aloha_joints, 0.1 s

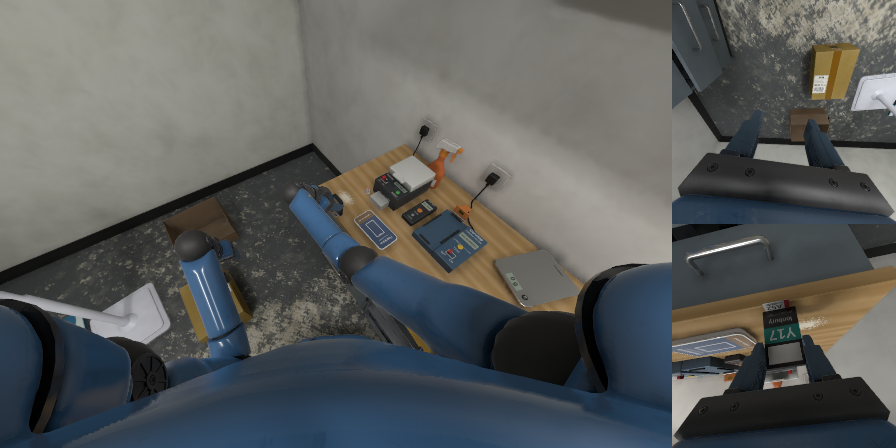R joints -33 40 50 -45 -92 92, 643 -31 70, 36 -61 -71, 86 51 0, 51. L joints 20 -4 127 0 -105 0, 422 341 79, 28 10 -95, -34 94 0, 59. Torso joints 652. Base. Camera 98 -3 765, 54 -3 -84, -6 -100 0
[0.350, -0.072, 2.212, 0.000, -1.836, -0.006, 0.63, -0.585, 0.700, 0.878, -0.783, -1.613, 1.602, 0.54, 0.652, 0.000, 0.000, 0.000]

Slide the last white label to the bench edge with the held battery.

[0.350, -0.072, 2.213, 0.000, -1.837, -0.006, 0.63, -0.578, 0.694, 0.905, -0.784, -1.624, 1.583, 0.47, 0.652, 0.000, 0.000, 0.000]
